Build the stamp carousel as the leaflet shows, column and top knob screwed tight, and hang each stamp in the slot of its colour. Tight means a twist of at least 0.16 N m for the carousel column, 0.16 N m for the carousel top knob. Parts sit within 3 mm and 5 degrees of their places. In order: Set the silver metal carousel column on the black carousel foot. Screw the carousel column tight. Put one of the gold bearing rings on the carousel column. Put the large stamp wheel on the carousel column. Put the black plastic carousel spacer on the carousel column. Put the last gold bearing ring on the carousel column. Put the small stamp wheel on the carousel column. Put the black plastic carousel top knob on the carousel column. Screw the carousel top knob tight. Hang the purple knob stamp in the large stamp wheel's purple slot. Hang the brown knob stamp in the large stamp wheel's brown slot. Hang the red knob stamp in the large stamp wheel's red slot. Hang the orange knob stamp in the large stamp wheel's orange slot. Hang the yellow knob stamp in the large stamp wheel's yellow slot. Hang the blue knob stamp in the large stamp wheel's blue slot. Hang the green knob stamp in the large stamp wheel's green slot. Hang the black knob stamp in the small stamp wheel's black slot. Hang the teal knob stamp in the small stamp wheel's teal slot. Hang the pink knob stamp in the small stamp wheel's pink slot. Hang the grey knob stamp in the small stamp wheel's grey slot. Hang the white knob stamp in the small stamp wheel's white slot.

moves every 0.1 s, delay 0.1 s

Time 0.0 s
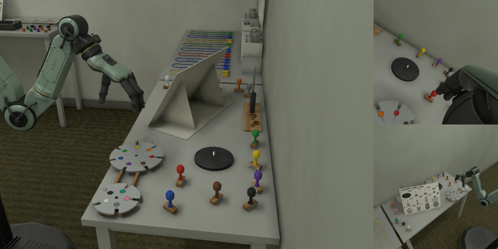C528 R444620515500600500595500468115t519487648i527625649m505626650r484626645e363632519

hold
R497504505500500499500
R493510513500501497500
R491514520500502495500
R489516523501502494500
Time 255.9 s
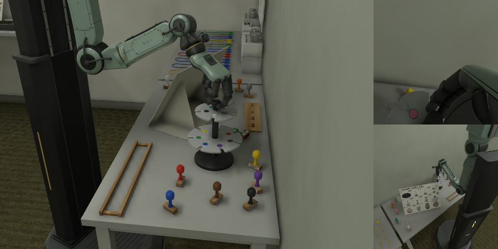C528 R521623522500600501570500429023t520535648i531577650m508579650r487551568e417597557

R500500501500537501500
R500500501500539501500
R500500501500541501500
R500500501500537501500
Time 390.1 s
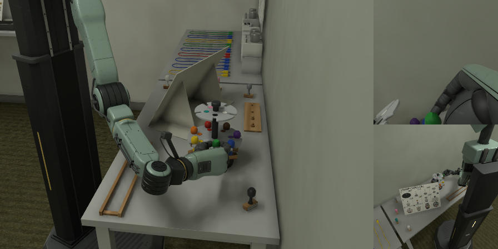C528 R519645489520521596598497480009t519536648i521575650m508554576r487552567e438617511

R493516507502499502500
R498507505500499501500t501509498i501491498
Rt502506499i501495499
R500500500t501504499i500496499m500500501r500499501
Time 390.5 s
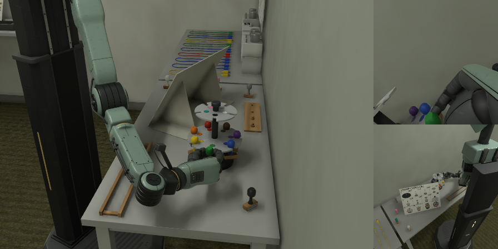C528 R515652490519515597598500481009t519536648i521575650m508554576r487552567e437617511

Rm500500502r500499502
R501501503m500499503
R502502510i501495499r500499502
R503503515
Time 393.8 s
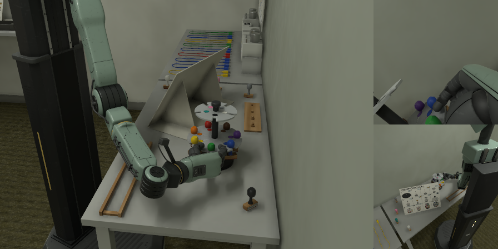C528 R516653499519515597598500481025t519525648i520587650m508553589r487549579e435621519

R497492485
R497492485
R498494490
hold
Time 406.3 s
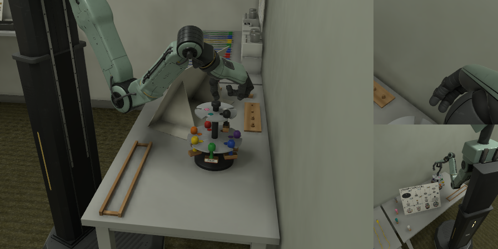C528 R530614521503593537599492512054t520520649i531593650m508593650r487548579e448621529

R498486562505500491500
R498487562506501491500
R498487561506500490500
R498486561505500490500
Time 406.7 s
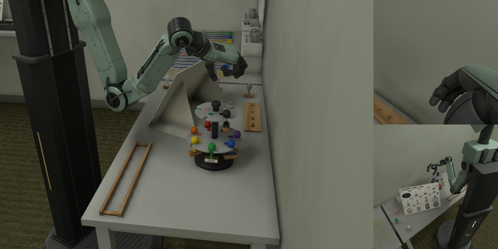C528 R530608548516589543597478510054t520520649i531593650m508593650r487548579e440627542

R498486562505500491500
R498487562506500491500
R499488560506500491500
R499488557506501491500
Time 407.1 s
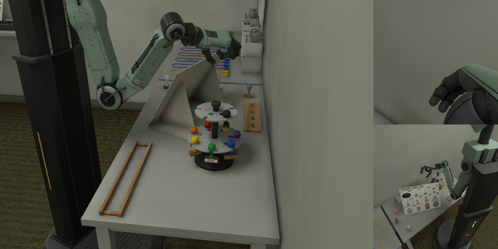C528 R529602573526584548594466508054t520520649i531593650m508593650r487548579e431630553

R498488555505501491500
R498488553505500491500
R499489552505499492500
R499491555505498493500
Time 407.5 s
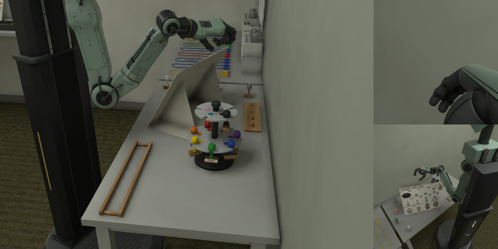C528 R528596597537576553589454505054t520520649i531593650m508593650r487548579e423631558

R497495559505495494500
R493504560504488497500
R489514558501480502500
R487522553499474506500
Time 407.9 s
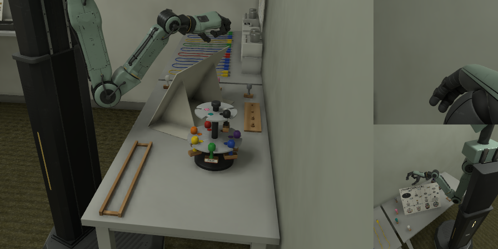C528 R525595626534570562584448513054t520520649i531593650m508593650r487548579e422631561

R486528548497470508500
R485532547494467509500
R483533548493466509500
R483531548492467508500
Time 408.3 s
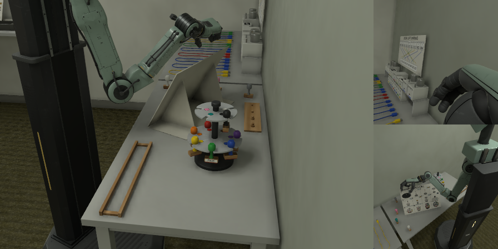C528 R517608648496577564574460553054t520520649i531593650m508593650r487548579e433629566

R485530546492469507500
R488529543491472505500
R493529541490476503500
R497529540489480501500
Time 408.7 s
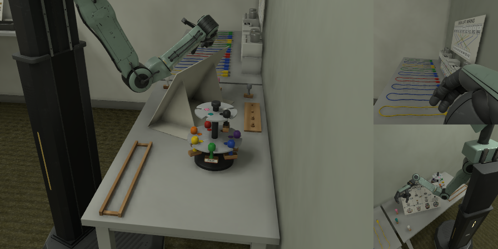C528 R509622668464582544546475585054t520520649i531593650m508593650r487548579e450623577

R504532539488486498500
R512534537487491494500
R516536534488494493500
R517538530489497492500
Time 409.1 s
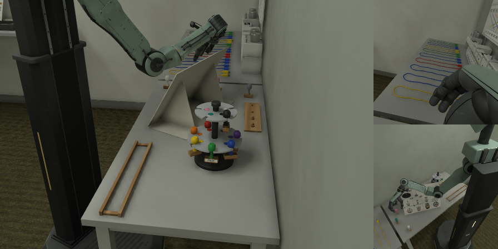C528 R510634682459589522528489595054t520520649i531593650m508593650r487548579e461613592

R513536523491498493500
R507530513495499495500
R502521505498501497500
R501510500
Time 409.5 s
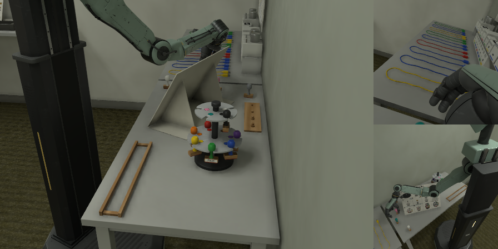C528 R515650692466594508523500597054t520520649i531593650m508593650r487548579e466605602

R501503499
hold
hold
R496513503t500504500i500495500m500497500
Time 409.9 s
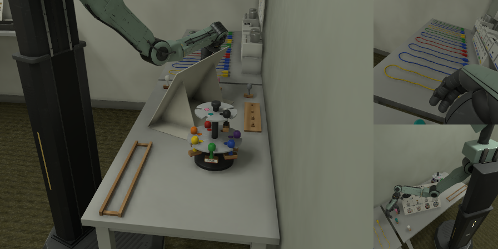C528 R515653692467594508524500597054t520520649i531593650m508593650r487548579e465605602

R492525506t500507500i500492500m500493500
R490526505t499510500i500489500m500490500
R492520504t499511500i500489500m500489500
R495513503t500511500i500489500m500489500
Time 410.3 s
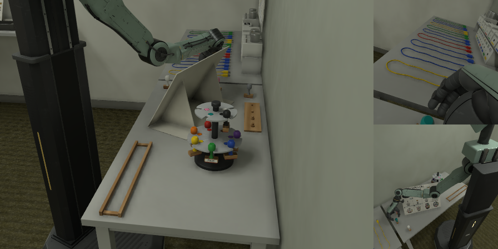C528 R512662694467594508524500597037t519528649i531583651m508585650r487548579e464606602

R498506501t500511500m500489500
R499502500t500504500i500493500m500495500
Rm500495500
R500500500t500503499i499496499m500499499
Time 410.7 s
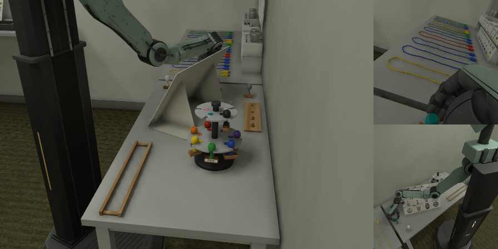C528 R511664694467594508524500597018t519536649i531574651m508574650r487548579e463607602

Rt501508497i499496498m500498498r500501497
Rt501512496i499496498m500498498r500500496
R500499500i499495498
R500497500t501510498i499494498m499496499r500500497
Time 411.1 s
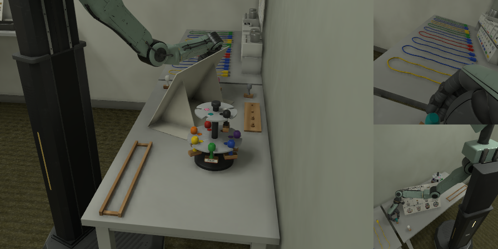C528 R511664695467594508524500597016t519538648i531574650m508574649r487549576e463607602

R500493500i499493498m499495499r500500497
R500484500r500500497
R500475499r500501497
R500470500r500501497
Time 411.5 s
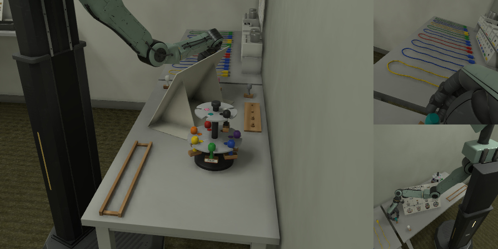C528 R511659695467594509525500597016t519538649i531573650m508573650r487548573e463607602

R500470500
R500480500r500501497
R500493500500499501500
hold
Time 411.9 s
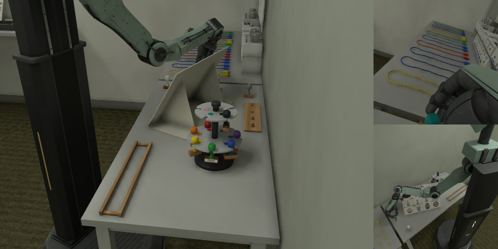C528 R511649695468594509524500597016t519538649i531573650m508573650r487550569e463607602

Rr500502499
R501499498500501499500
R508490492501505496500
R517479485501510492500
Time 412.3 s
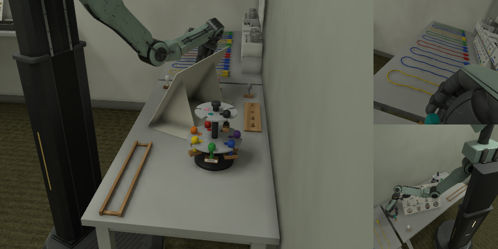C528 R512649694467594509524499597016t519538649i531573650m508573650r487552568e463606602

R524470479501514488500
R528466475501516485500
R532462473500518484500
R534460473499520483500
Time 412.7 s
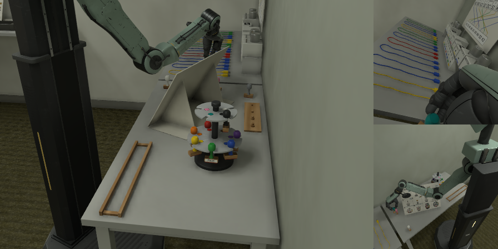C528 R524635685490598516545490589016t519538649i531573650m508573650r487552568e459612596

R535460473498520483500
R534460473496520483500
R533462470495520484500
R530464466495520485500
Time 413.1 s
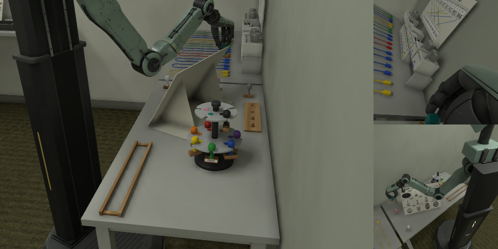C528 R541618672519597512566479572016t519538649i531573650m508573650r487552568e457614594

R523472456497518489500
R513481447499516493500
R504491440502514497500
R498497438504512500500
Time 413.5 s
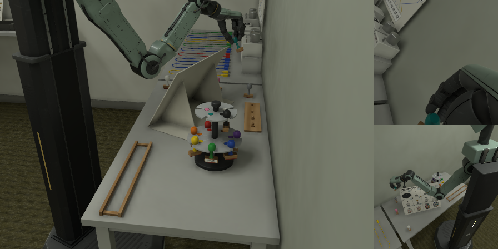C528 R550607652534594503579470553016t519538649i531573650m508573650r487552568e457616591

R495500437505511501500
R495501437505510501500
R494502438505510501500
R494501438505511501500
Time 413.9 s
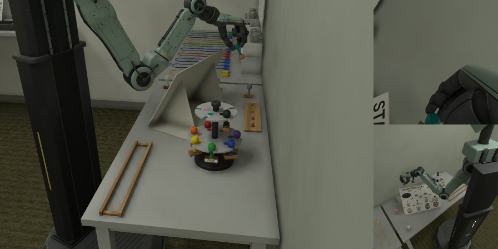C528 R548607624534594506587466537016t519538649i531573650m508573650r487552568e451622578

R494501437506511501500
R494502437506510501500
R494502437505510500500
R494501437505511500500
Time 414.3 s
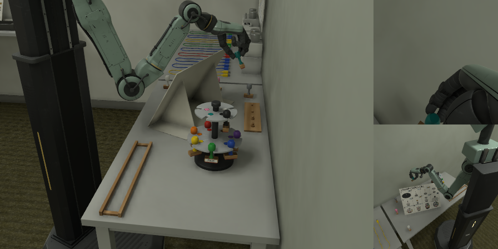C528 R546607596534593510591464520016t519538649i531573650m508573650r487552568e444627567

R494501438505511499500
R494502438505510499500
R494502437505510499500
R494501437506511499500
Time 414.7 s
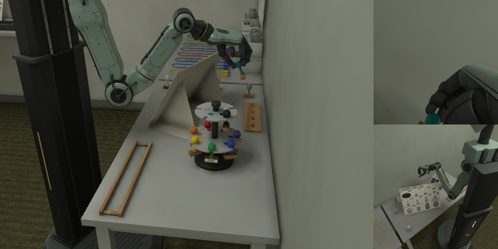C528 R543607569537592513592462502016t519538649i531573650m508573650r487552568e436629558

R493501438505511498500
R493501438505510498500
R493501438505510498500
R494502438505511498500
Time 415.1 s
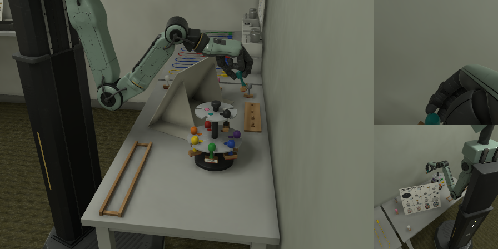C528 R541607541542589515590460485016t519538649i531573650m508573650r487552568e431630552

R494502438505511497500
R494501438504511497500
R493501439504511497500
R492502440504511497500
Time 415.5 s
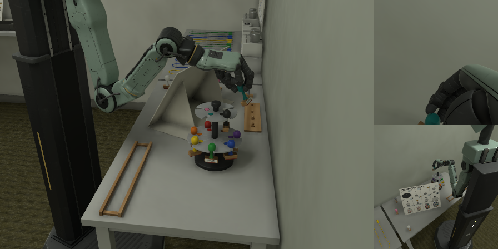C528 R538608514548586515585458467016t519538649i531573650m508573650r487552568e430630547

R482506446505511501500
R470511456507511506500
R459517478508509513500
R452521501509506518500
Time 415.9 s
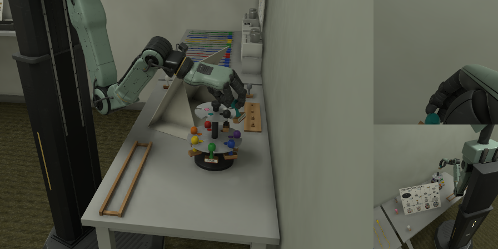C528 R528612492547587516580466450016t519538649i531573650m508573650r487552568e430629541

R453522514509504519500
R458522517508503518500
R473520516506501514500
R488517515504500509500
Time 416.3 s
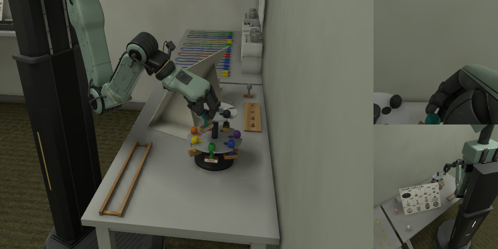C528 R508621497525593525582493443016t519538649i531573650m508573650r487552568e425630543

R497511510502500505500
hold
hold
hold
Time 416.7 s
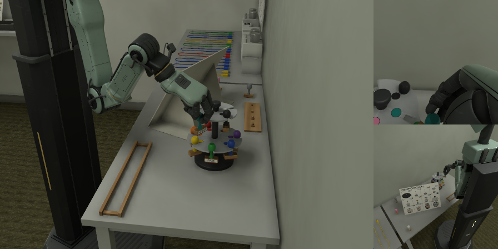C528 R506625501520594527582499442016t519538649i531573650m508573650r487552568e424630545

R503500509501501501500
R507501517501502501500
R509501517
R508501513
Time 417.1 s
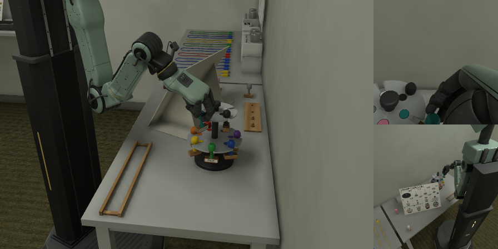C528 R508625505519594528581501441016t519538649i531573650m508573650r487552568e424631547

R507501510
R507500509
R506500507
R505500505500500499500
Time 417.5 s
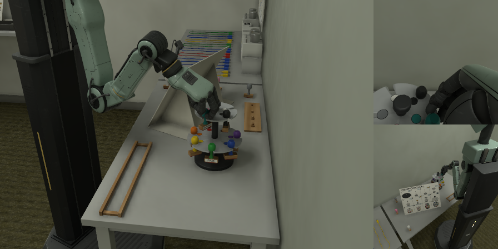C528 R512626510519594528581501441016t519538649i531573650m508573650r487552568e424631548

R505500500
R507500496501499500500
R511500495501493500500
R513500495500488499500
